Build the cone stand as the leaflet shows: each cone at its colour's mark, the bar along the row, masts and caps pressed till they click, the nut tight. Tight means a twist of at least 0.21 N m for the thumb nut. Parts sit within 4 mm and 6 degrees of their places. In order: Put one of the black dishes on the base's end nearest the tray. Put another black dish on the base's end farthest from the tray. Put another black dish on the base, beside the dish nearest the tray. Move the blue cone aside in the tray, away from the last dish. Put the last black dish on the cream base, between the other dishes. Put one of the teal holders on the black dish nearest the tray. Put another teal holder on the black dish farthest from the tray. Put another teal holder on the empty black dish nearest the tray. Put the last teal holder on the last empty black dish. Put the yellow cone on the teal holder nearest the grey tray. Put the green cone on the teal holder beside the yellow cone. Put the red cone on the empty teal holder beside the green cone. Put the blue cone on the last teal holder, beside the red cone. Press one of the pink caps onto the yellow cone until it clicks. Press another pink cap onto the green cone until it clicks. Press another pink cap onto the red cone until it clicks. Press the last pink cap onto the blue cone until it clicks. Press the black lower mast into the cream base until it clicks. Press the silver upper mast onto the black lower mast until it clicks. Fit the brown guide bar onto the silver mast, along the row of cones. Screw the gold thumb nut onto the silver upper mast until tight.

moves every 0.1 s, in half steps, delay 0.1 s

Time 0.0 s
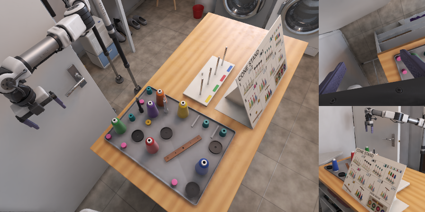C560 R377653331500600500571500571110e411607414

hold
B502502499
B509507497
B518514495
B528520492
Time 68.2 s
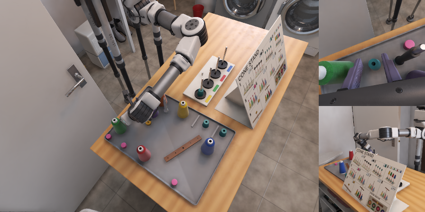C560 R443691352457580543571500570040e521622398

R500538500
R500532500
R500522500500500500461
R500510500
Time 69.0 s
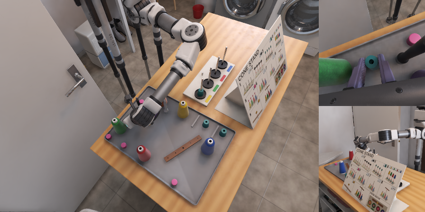C560 R444699352457579543571500570025e521627397

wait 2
R500486500
R500470500
R500440500
R500416500e503454510
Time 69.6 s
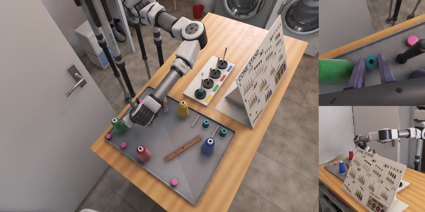C560 R444695352457579543571500570025e521626397

R500400500e499440511
R503394503500498500500
R512398508500496500500
R527408517501490502500
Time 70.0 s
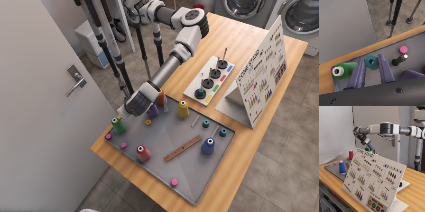C560 R444677352457580542571500571025e522615400

R548418530501484502500
R564428540503478500500
R576438548502474499500e564482593
R582448552500472500500
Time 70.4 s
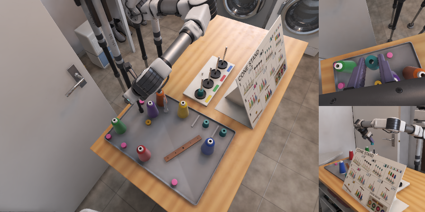C560 R455658359452580537561500580025e529606412

R587458552500472500500
R589466554501472502500e551500611
R590470555503470500500e547518609
R593474555501468502500e538516614
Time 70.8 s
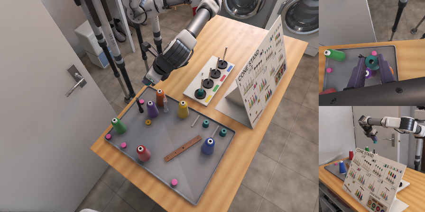C560 R473649370445580525543501590025e541604434

R593478555500468500500e525502617
R593482555500470500500e515496618
R593486555502470499500e505496613
R594488557503470500500e498500611
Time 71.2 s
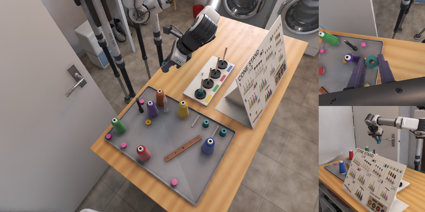C560 R489645380441580514524501597025e547606459

R596490556500468500500e493504607
R596492556500468500500e488506601
R596496556500468500500e483506592
R596500556500470500500e481508583
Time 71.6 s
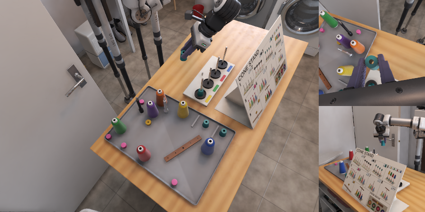C560 R512643393439579498498501600025e546607481

R596502556502470499500e479508578
R597504557502468499500e476508572
R597508557500468500500e477510563
R598510556500468500500e478512555
